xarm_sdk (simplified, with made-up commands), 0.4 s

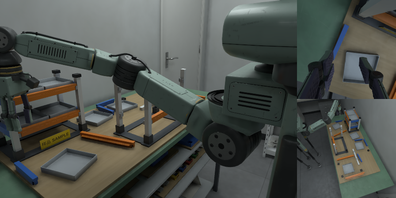R 785 254 194, 0 -1 -100, 39 -92 0, 46. Base. Camera 102 500 461, 58 -76 -31, -80 -60 -1
arm.set_servo_cartesian([785.2, 254.4, 193.9, 179.8, 0.3, 23.1])
arm.set_gripper_position(327)
base.move(0.0, 0.0, 0.0)

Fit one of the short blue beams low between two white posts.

arm.set_servo_cartesian([799.1, 270.5, 135.5, 179.9, -2.9, 5.3])
base.move(0.0, -0.1, 0.0)
